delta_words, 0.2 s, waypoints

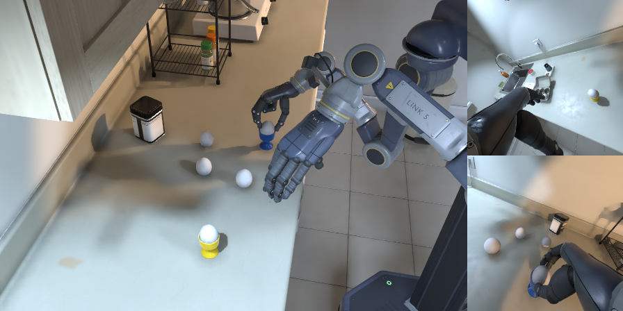R 103 873 1112, -19 92 -34, -98 -16 13, 35, tips 15 21 124, 23 71 125, 6 72 125, -10 42 56, -22 42 51. L 114 622 640, 0 100 0, 84 0 55, 96, tips 15 12 123, 21 -106 124, 4 -106 125, -13 -107 122, -28 -104 102. Camera 952, 0 67 75, 100 0 0

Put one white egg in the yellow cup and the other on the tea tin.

R right 1 tipaway 1 tipleft 5 close 15t501509499i499496499m500496499r500500500l501499501 L right 0 tipaway 0
